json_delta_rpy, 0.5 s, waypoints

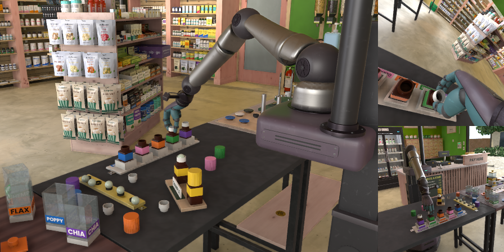R 738 -178 95, 1 0 -100, 98 -21 1, 24, tips 15 23 124, 24 62 124, 6 61 121, -10 43 56, -22 42 51. Base. Camera -285 916 582, 62 -73 -30, -76 -65 0

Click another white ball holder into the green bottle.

{"arm": {"position": {"x": -12.9, "y": 15.3, "z": 40.0}, "rotation": {"roll": 0.3, "pitch": 0.8, "yaw": 0.0}, "grip": 0.48, "thumb": {"thumb_x": -0.1, "thumb_y": -7.1, "thumb_z": 0.1}, "index": {"index_x": 0.0, "index_y": 13.7, "index_z": 1.1}, "middle": {"middle_x": 0.1, "middle_y": 15.3, "middle_z": 3.9}, "ring": {"ring_x": 0.0, "ring_y": -1.7, "ring_z": 4.8}, "little": {"little_x": 0.5, "little_y": -1.6, "little_z": 4.8}}, "base": {"forward": 0.0, "left": 0.1, "turn_left": 0.0}}
